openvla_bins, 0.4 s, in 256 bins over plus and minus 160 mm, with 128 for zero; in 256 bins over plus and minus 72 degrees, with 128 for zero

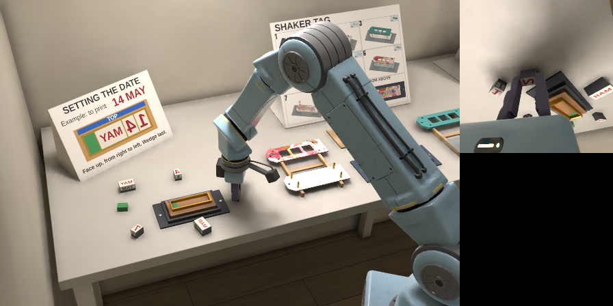R 13 99 1293, 1 80 59, -18 59 -79, 23. Base. Camera 885, 0 -80 -60

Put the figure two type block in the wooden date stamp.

129 125 126 128 128 128 47 128 128 128
